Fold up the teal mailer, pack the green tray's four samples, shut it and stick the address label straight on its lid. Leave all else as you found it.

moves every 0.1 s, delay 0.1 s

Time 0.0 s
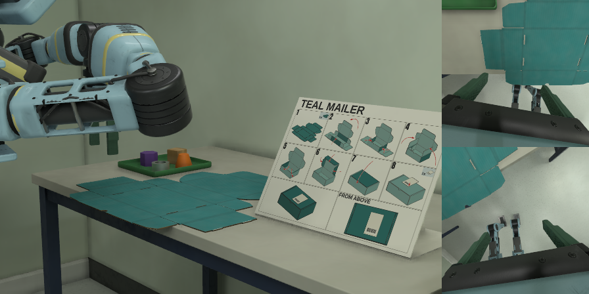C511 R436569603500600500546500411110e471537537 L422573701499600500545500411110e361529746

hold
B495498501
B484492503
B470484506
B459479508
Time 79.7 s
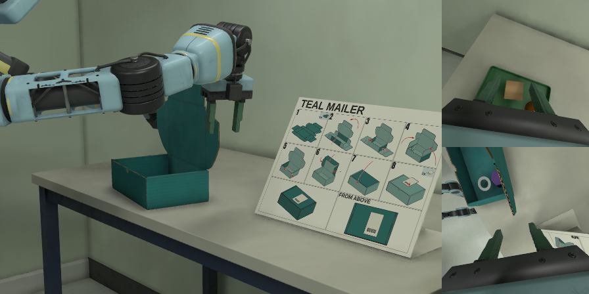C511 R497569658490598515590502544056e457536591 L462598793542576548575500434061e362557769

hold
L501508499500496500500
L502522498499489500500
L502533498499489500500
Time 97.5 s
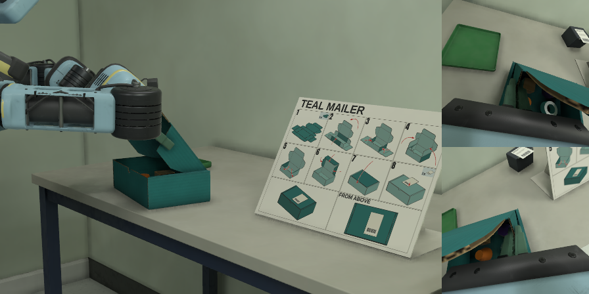C511 R465581670568564535541506409002e457548579 L439583718567564537553494416002e368549767

R491523497511500479500e497530501 L492525495512500479500
R493521498510499480500e495529503 L494523496512501481500
R495513499506499487500 L496515497508501488500
L499507498503500496500
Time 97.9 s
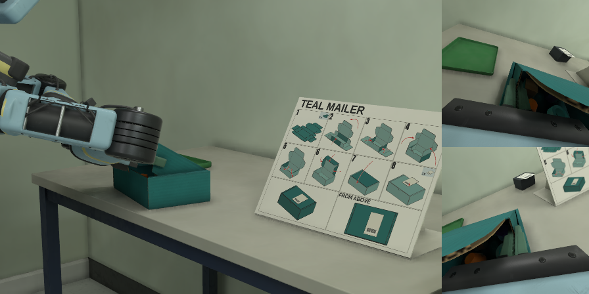C511 R461591668584533544543508410002e455560579 L436592716583533545551492414002e369559764

hold
hold
R500500502500499500522 L500502499501500501522
hold
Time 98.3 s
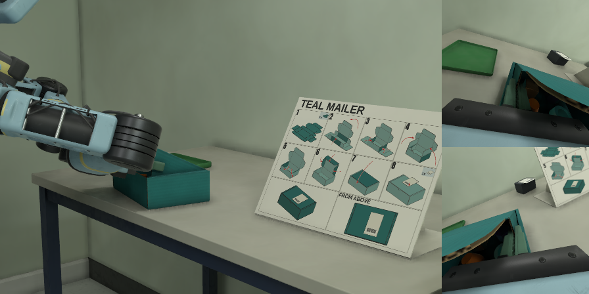C511 R461592668585529544544508410002e455562579 L435594716584529546550491414002e369560763

hold
hold
R499500498498500501500 L499500500500501502500
R489501492491498508500 L487501494498503512500
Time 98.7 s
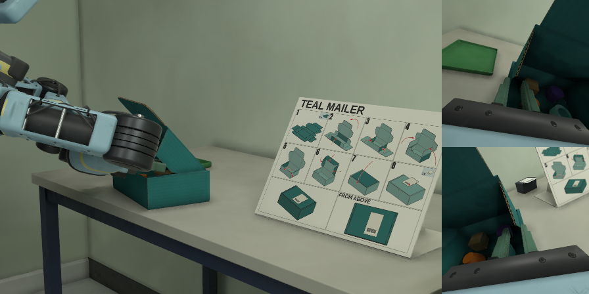C511 R460592668584529545544509411024e455562579 L435594716584530546550492414024e370561763

R481501484484496516476e503483490 L475500493495504523500
R490497471483496520500e501473472 L469493509492503526500
R505492462484497521500e496469454 L470483528489502525500
R518490467485494519500e491468449 L480469533491501518500
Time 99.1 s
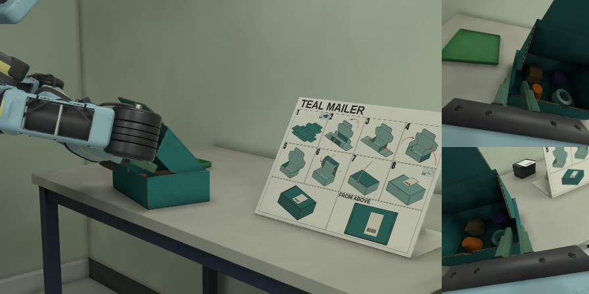C511 R456592661575553541547501412007e455555573 L426593716574554540547499412024e365556768

R524490478485489517500 L493458530494500510500
R528491491485483513500 L504450525
R529494500485479510500 L511447520500500501540e487472505
R530495505485477508500 L515446514501500500540e498470499
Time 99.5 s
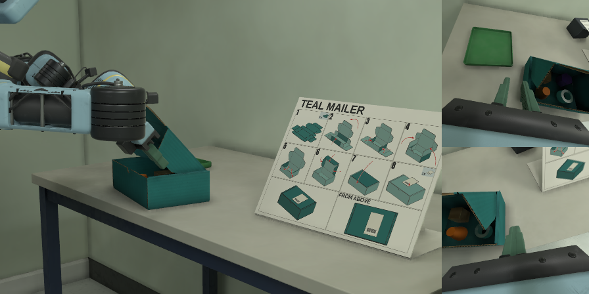C511 R465587651553577536561495421000e451544556 L422577728564570533547499412024e349542777

R529495507485476508500 L517447507500499499540
R529495508485476508500 L520447498500499499532
R529497508484476508500 L523450489501500499500
R529498509484476507500 L528456480e532473478
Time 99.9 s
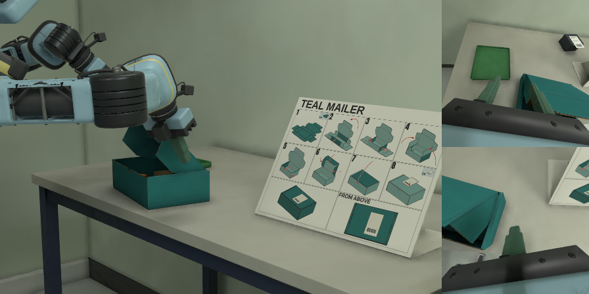C511 R477585654531590532585489448000e452538559 L429554731564569534547499412067e351531775

R527499510485476507500 L532467473501500499500e536475473
R526502512485476507500 L536480465e540482469
R525505514485476507500 L538492461501500498500e542490465
R523508514486478507500 L536504462e538497466
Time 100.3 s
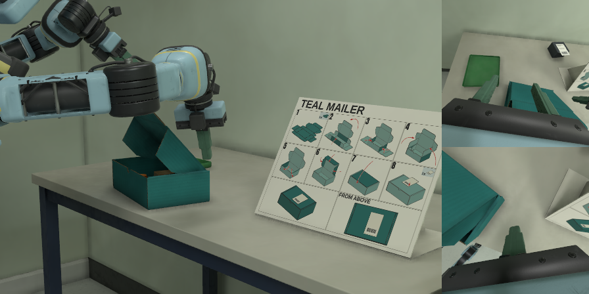C511 R489585659512598518598491484000e456536576 L443539720565568534547500412070e367521764

R520509515487480506500 L533510464e532499468
R514506511490486504500 L526517465
R506503505495493501500 L517526465500500500500
L498531467499500502500
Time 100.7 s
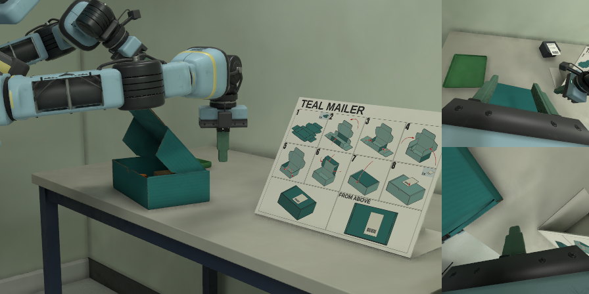C511 R497588665499600501599501514000e456536599 L457543704565567535547500412070e381520749

L475531472497500504500e508511494
R493501512 L462532477495500508500e501501499
R482502531 L459534479492500513500e499500502
R475503544 L464537481489500519500e502510501
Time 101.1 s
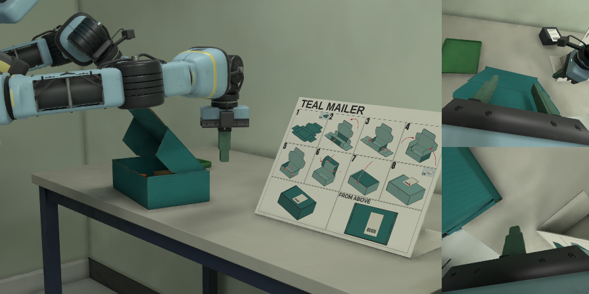C511 R497588666500600500599500515000e455536601 L449556691561573532547500412070e386523745

R475502547 L470539485487500524500
R475503547 L474544487486501527500
R474502546 L478547488485501528500
R477507538e484502534 L482551490486500526500
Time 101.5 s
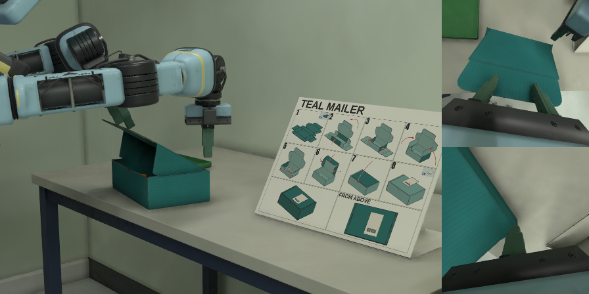C511 R486589686500600500599500515000e451537617 L435573684533593518547500412070e387532745

R483515526 L486554492487500523500
R491517513 L491549495492500515500
R496514505 L494540496
R499509501 L495533497499500501500
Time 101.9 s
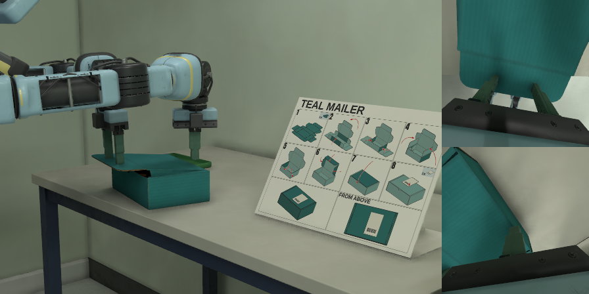C511 R478594698499600500599501515000e446540628 L429595681501600501547500412070e388548746

R500508499 L496532498e498515500
R500507499 L497537499e497516501
L500538500
L501528501
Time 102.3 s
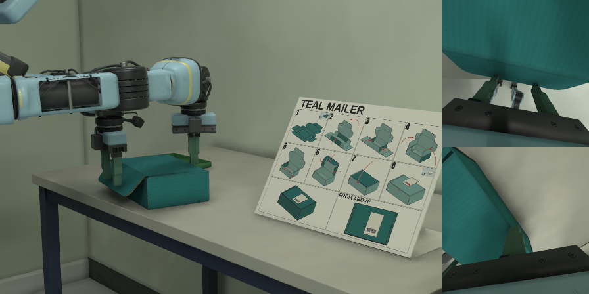C511 R478597698500600501599500515000e446541628 L427608680500600501546501411070e387554745

R500505500 L503512502
hold
L503501502
hold
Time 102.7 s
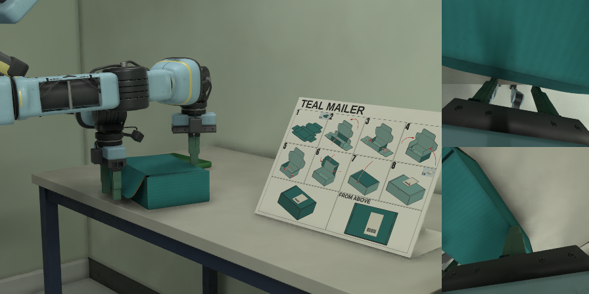C511 R478597698500600500599500515000e446541628 L427615680500600500547500412070e387558745

hold
L503498502
L503486502
L503472502
L503464502
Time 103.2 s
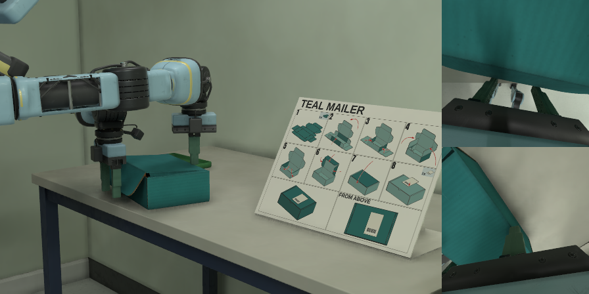C511 R478596698500600500599500515000e446541628 L427611680499600499547500411070e387558746

L504466502
L511470506500499499500
L519477510
L526486514e502487499
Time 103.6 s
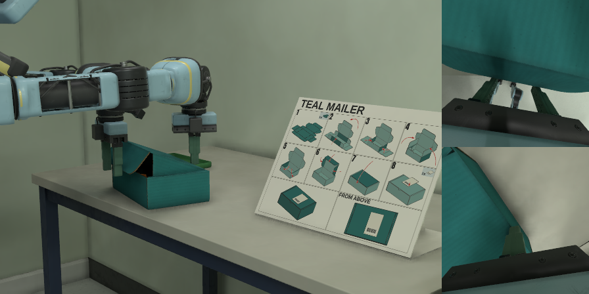C511 R478596698500600501599500515000e446541628 L429599681499600499547500412070e388551746

L529494516
L520499511
L509503505
L503506501
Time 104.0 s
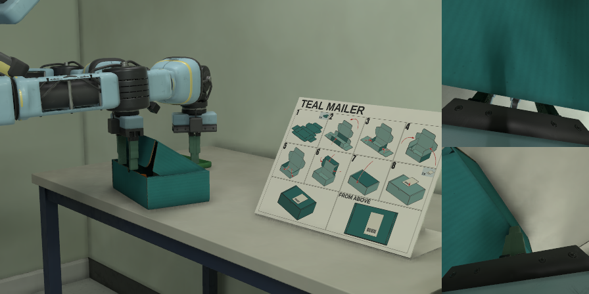C511 R478596698500600500599500515000e446541628 L437597685500600499547500412070e389548745

R499505499 L501509501
R498497499 L501507501
R497489499
R494483497
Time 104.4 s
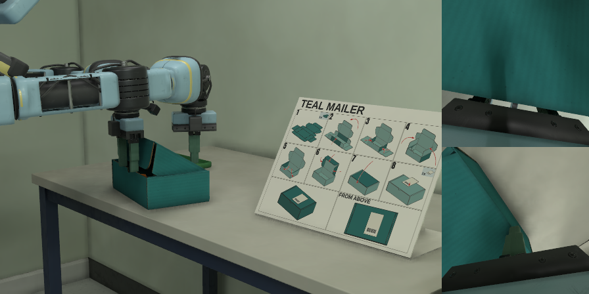C511 R478595698500600500599500515000e446541628 L437598685500600500547500412070e389549745

R492482495
R488487493
R486491492e507489483
R487500492e507496486
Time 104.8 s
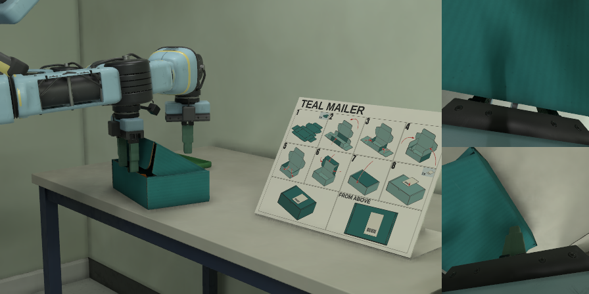C511 R473588696500600500599500515000e448537623 L437598685500600500547500412070e389549745

R489509494e505501488
R494517496e504509494
R497518499e502509498 L500505500500499499500
R498518499 L497499499502499495500
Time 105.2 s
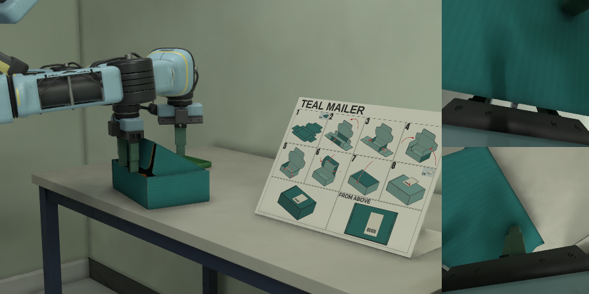C511 R469591693500600501599500515000e450536618 L437598685500600500547500412070e389549745

R500511500 L495492497505500490500
R501508500 L493485496506500487500
R501510500 L492483495506500488500
L495490498504499493500
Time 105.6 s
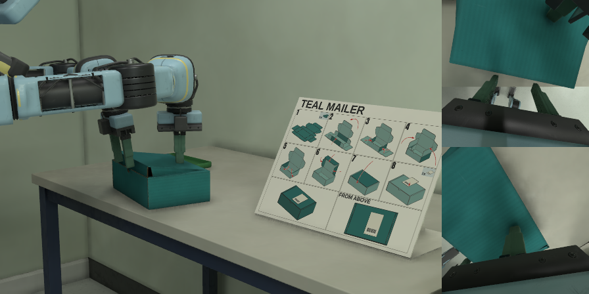C511 R469595693499600500599501515000e451539618 L435594684515599507547500412070e388546746

R501506501 L499497500
L501500501500500500500
L501500500
L503500501
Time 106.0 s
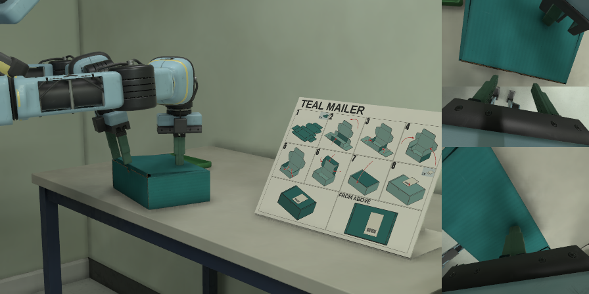C511 R469596693499600500599501515000e451540618 L434593684518598510547500412070e388544746

L513501507
L523503513
L520509511
L511515506e499504501
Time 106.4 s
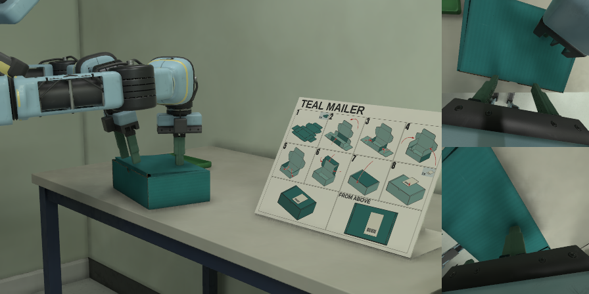C511 R469596693499600500599501515000e451540618 L440593687518598510547500412070e388545746

L505516502
L502513502
L500509500
hold
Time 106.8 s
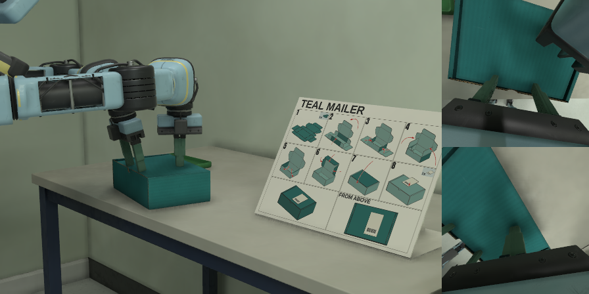C511 R469597693499600500599501515000e451540618 L442599688518598510547500412070e388547746

hold
R505483495500508500534 L498485507501502500460
R511467489500515500500 L499469515504505499500
R517463481500517500500 L508470525512512497500
R519472477500516500500 L519485532520520496500
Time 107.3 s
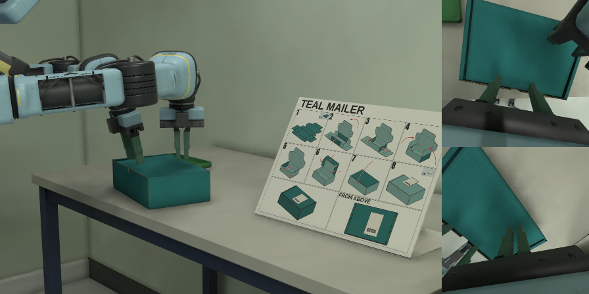C511 R471590691500600500600500504016e451537616 L442592691519597512544502410049e387543748

R515485484500510500500 L527495538524524495500e498481501
L530497541525525494500
L530498543526525494500
L530499542525525495500
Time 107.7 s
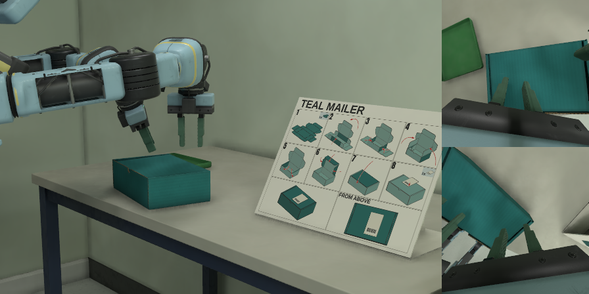C511 R477582684499600500599501489034e453533611 L452588706534588533514530406030e386536749

L531499541525525495500e491493510
Re500496499 L531499541525525494500e489494511
R500500500 L531499542525525494500e488496513
L530499542525525494500e486499514
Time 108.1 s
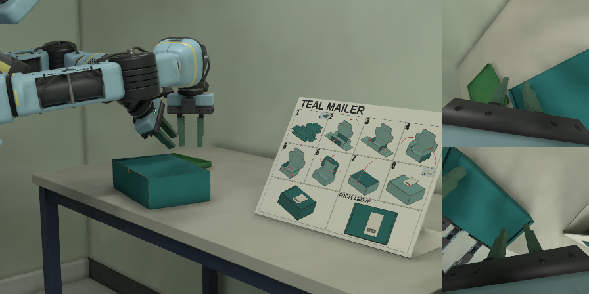C511 R477582685500600500599501489034e452533611 L465588724555569546485563424030e382533753

L530499542525525494500e486501514
L531499542525526494500
L531500541525526495500
L528501538523524495500
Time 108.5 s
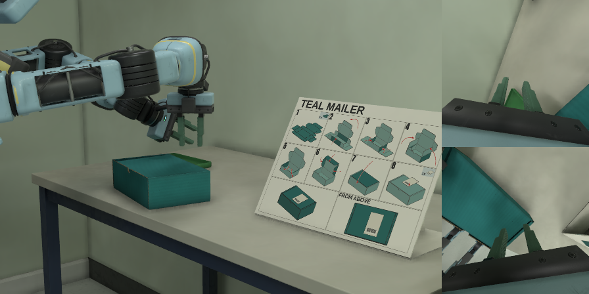C511 R477582685500600500599500489034e452532611 L479587742577547543470587461030e377533759

L517500524514515496500
hold
L501499499
L501500499500500500500
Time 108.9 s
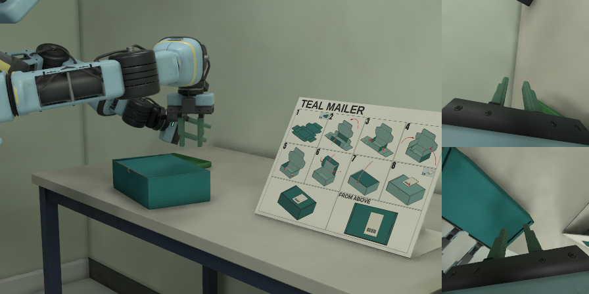C511 R477582685500600500599500489034e452532611 L486588753588534533468594488030e373536762

hold
L500501500 B500499500
B504496496
B512490488
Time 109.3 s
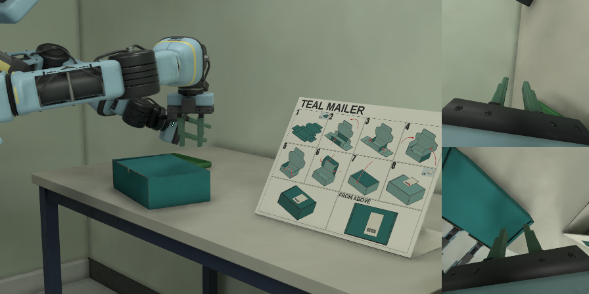C511 R477582685500600500599500489034e452532611 L487588753588534533468594488030e374536762

B521482479
B529475473
B534470467
B537467464
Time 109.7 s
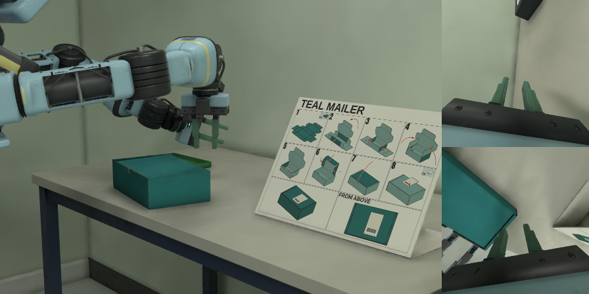C511 R489582674500600500599500484034e461532602 L503587741590534528468594490030e391536756

B539465462
B539466463
B536468464
B531473469
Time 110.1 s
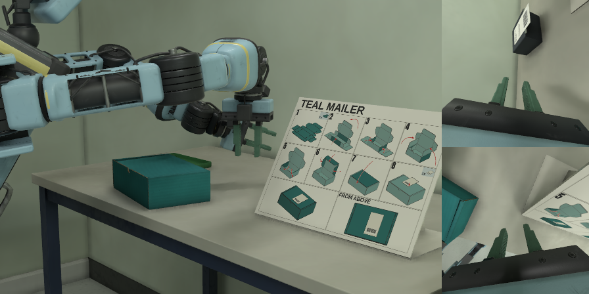C511 R514582649500600500596500473034e478532580 L535588714592534518467594493030e425536742

B526478474
B519484482
B510491490
hold
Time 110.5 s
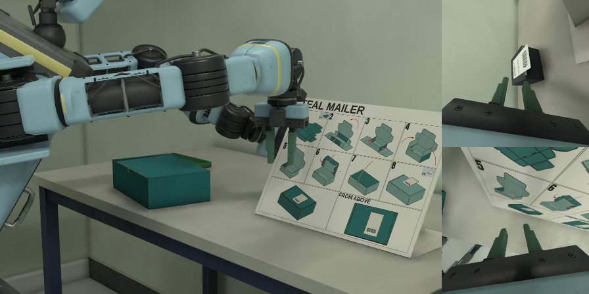C511 R530582630499600501594501465034e488532565 L556588693593534511466594496030e448536730

hold
hold
hold
hold
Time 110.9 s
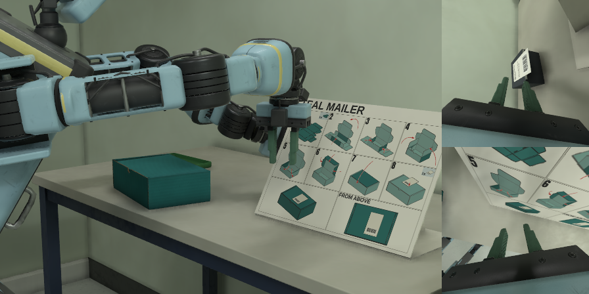C511 R530582629500600500594500465034e488532564 L556587693594534510466594496030e449536729

hold
hold
hold
hold
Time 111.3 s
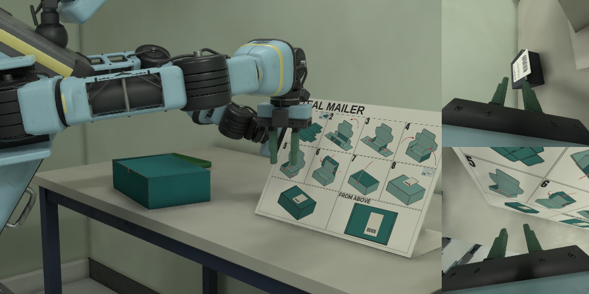C511 R530582629500600500594500465034e488532564 L556588692593534510466594496030e449536729

L504510493500501496500
L508521486501501492500
L510527482501501490500
L512523484501501490500
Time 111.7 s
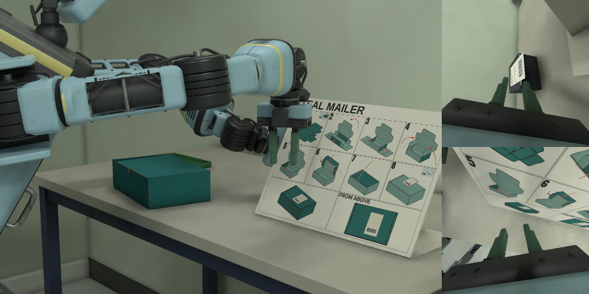C511 R530582629500600500594500465034e488532564 L559593688596527509473596497030e451542727

L515516491501501492500
L518508499501500493500e507516483
L520503503501500494500
L520502504501500496500
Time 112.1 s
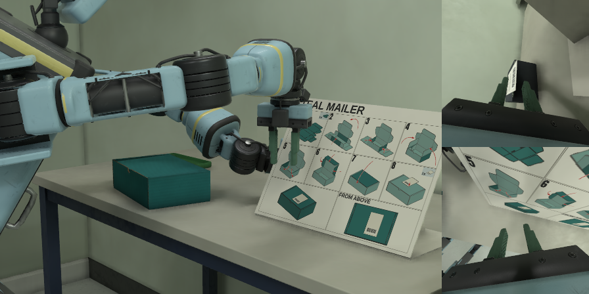C511 R530582629500600500594500465034e488532564 L566599686598515509485599499030e455554720

L513501503500500498500
hold
hold
L499500500500500500470
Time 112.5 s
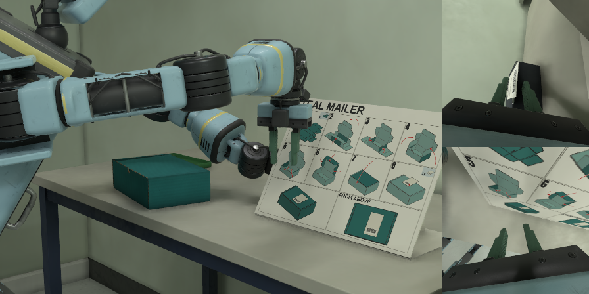C511 R530582629500600500594500465034e488532564 L570599686599512509488599499030e456557715

hold
hold
hold
L500501500
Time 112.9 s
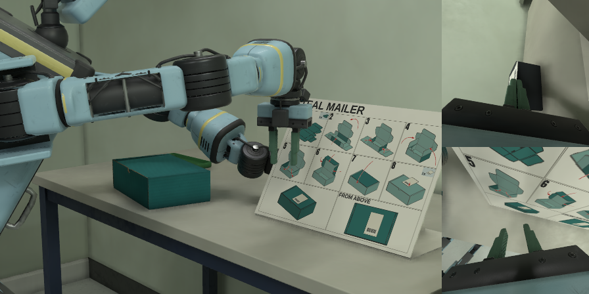C511 R530582629500600500594500465034e488532564 L570599686599512509488599499000e456557715

hold
hold
L498491500
L495480500
L486471501
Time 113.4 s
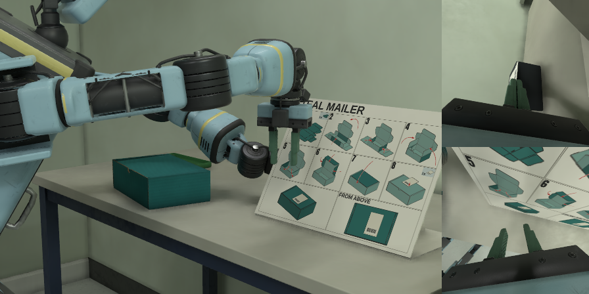C511 R530582629500600500594501465034e488532564 L570598686599512509488599499000e456556716

L479467504e490472524
L475467506e487471526
L474470506e485474525
L483481504
